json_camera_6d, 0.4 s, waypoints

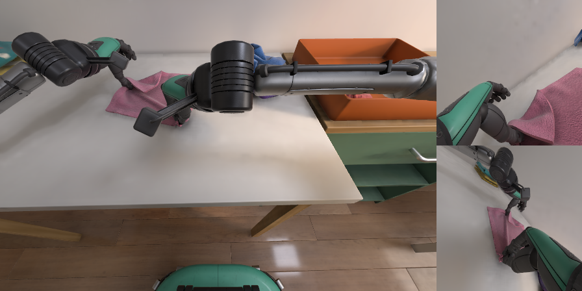R -92 -69 375, -16 40 90, -62 -76 22, 0, tips 15 40 125, 22 51 126, 5 52 126, -12 51 120, -28 49 109. L -266 -225 468, 2 11 99, -1 99 -11, 80, tips 16 1 124, 21 -94 125, 4 -94 125, -12 -95 121, -27 -94 107. Base. Head 0 32. Camera 1087, 0 -59 -80
{"right": {"position": [-0.092, -0.069, 0.375], "rotation": [-0.769, 0.522, -0.369, -0.618, -0.755, 0.219], "gripper": 0.000, "thumb": [0.015, 0.040, 0.125], "index": [0.022, 0.051, 0.126], "middle": [0.005, 0.052, 0.126], "ring": [-0.012, 0.051, 0.120], "little": [-0.028, 0.049, 0.109]}, "left": {"position": [-0.266, -0.225, 0.468], "rotation": [1.000, 0.004, -0.017, -0.006, 0.994, -0.110], "gripper": 0.080, "thumb": [0.016, 0.001, 0.124], "index": [0.021, -0.094, 0.125], "middle": [0.004, -0.094, 0.125], "ring": [-0.012, -0.095, 0.121], "little": [-0.027, -0.094, 0.107]}, "base": [0.000, 0.000, 0.000], "head": [-0.001, 0.559]}

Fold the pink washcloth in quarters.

{"right": {"position": [-0.092, -0.069, 0.375], "rotation": [-0.768, 0.522, -0.371, -0.615, -0.762, 0.204], "gripper": 0.000, "thumb": [0.020, 0.076, 0.106], "index": [0.018, 0.029, 0.115], "middle": [0.005, 0.040, 0.120], "ring": [-0.012, 0.051, 0.120], "little": [-0.028, 0.049, 0.109]}, "left": {"position": [-0.270, -0.230, 0.471], "rotation": [1.000, 0.004, -0.016, -0.006, 0.994, -0.107], "gripper": 0.079, "thumb": [0.015, 0.000, 0.124], "index": [0.021, -0.094, 0.125], "middle": [0.004, -0.094, 0.125], "ring": [-0.012, -0.095, 0.121], "little": [-0.027, -0.096, 0.107]}, "base": [0.000, 0.000, 0.000], "head": [0.007, 0.558]}
